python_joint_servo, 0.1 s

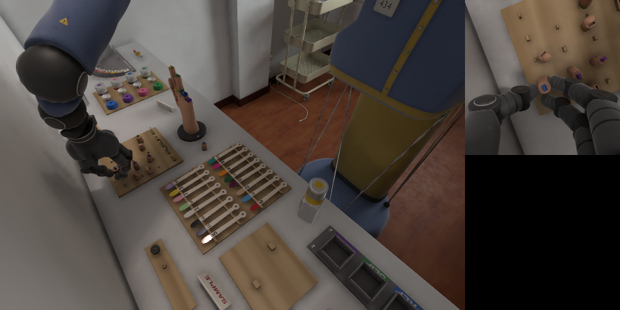R joints 108 15 -133 71 -69 21 -19, 941 -217 835, -1 -21 -98, -95 30 -5, 6, tips 0 -15 176, 15 18 178, -15 8 177. Torso joints 615. Base. Camera 853 332 1365, -32 -58 -75, -85 53 -5
arm.servo_j([1.878, 0.261, -2.321, 1.243, -1.208, 0.372, -0.331])
arm.gripper.move(0.006)
arm.move_thumb(0.000, -0.015, 0.176)
arm.move_index(0.015, 0.018, 0.178)
arm.move_middle(-0.015, 0.008, 0.177)
torso.move(0.615)
base.move(0.000, 0.000, 0.000)

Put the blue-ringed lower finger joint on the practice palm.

arm.servo_j([1.883, 0.262, -2.320, 1.243, -1.213, 0.376, -0.333])
arm.gripper.move(0.000)
arm.move_thumb(0.000, -0.013, 0.175)
arm.move_index(0.015, 0.015, 0.177)
